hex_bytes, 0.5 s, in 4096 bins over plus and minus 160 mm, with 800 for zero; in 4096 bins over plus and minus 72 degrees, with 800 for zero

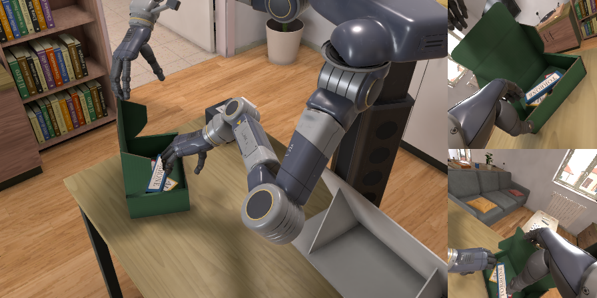R -203 573 908, 20 95 -24, -64 -6 -77, 96, tips 15 -12 123, 22 106 124, 4 106 126, -12 107 122, -27 101 104. L -115 790 846, -19 98 -4, 98 19 -11, 55, tips 15 -11 125, 21 -81 126, 4 -81 125, -12 -82 122, -27 -84 109. Base. Camera 903, -1 65 76, 100 1 0

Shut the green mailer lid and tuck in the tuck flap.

50BBFE6F98008047FC00080080080080080080080080080080080080080080080047A7C984B77F9D26B428F7FE8C28008017498008007358017FF7428007FE7667D8800800800
